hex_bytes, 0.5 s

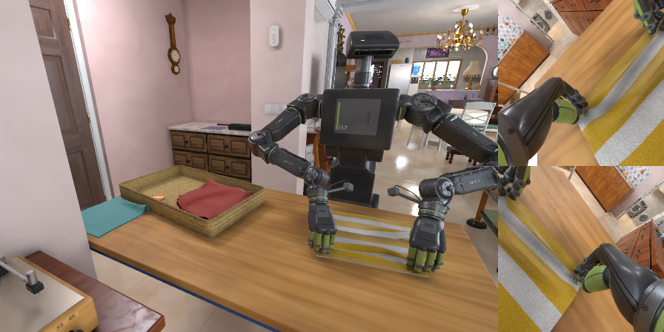R 228 477 642, 0 100 -2, -2 -2 -100, 1, tips 16 36 125, 22 52 126, 5 51 126, -13 47 122, -28 49 109. L 450 476 566, -2 100 -2, 60 2 80, 1, tips 15 -39 125, 22 -55 127, 5 -55 127, -12 -47 122, -28 -49 109. Base. Camera 1295, 0 31 95, 100 1 0

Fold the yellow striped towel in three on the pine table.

82B7886FF8047E381FFFF80080080080080080080080080080080080080080080085D8627127EE7F0800FFF800800800800800800800800800800800800800800800800800800
